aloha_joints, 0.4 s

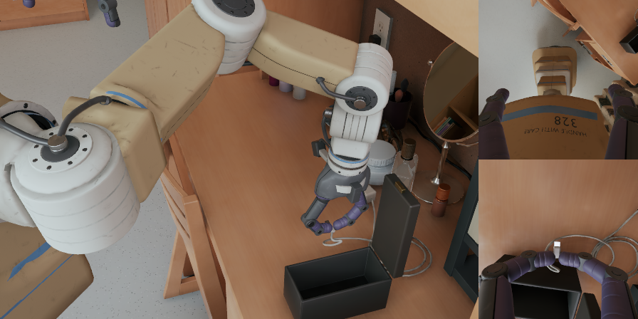R joints 102 -8 117 85 69 10 -127, 424 -407 69, 2 7 -100, 78 -63 -2, 3, tips 0 -12 130, 0 8 131. L joints 167 -20 -127 67 -15 89 -50, 279 -51 451, 0 0 -100, 0 -100 0, 126, tips 0 75 146, 0 -74 147. Torso joints 459. Camera -224 -592 720, 70 39 -60, 48 -88 -2
[2.923, -0.343, -2.212, 1.167, -0.268, 1.553, -0.866, 1.00, 0.000, 0.075, 0.146, 0.000, -0.074, 0.147, 1.783, -0.145, 2.042, 1.485, 1.201, 0.172, -2.225, 0.03, 0.000, -0.012, 0.130, 0.000, 0.008, 0.131, 0.459]

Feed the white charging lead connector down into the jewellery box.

[2.923, -0.343, -2.213, 1.166, -0.268, 1.553, -0.867, 1.00, 0.000, 0.075, 0.146, 0.000, -0.074, 0.147, 1.894, -0.182, 2.158, 1.896, 1.229, 0.140, -2.486, 0.00, 0.000, -0.009, 0.129, 0.000, 0.003, 0.128, 0.459]
